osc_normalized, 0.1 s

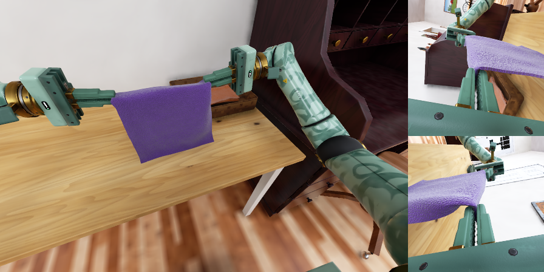R 565 -124 1062, -6 99 -15, -1 14 99, 5. L 546 115 1060, 6 -99 -14, -1 14 -99, 5. Base. Head -14 46. Camera 206 -20 1239, 68 -17 -72, -25 -97 0

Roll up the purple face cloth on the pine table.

[0.001, 0.003, 0.001, 0.010, 0.044, 0.000, 0.87, 0.000, 0.000, -0.001, -0.018, 0.041, 0.000, 0.88, 0.000, 0.000, 0.000, 0.000, 0.000]
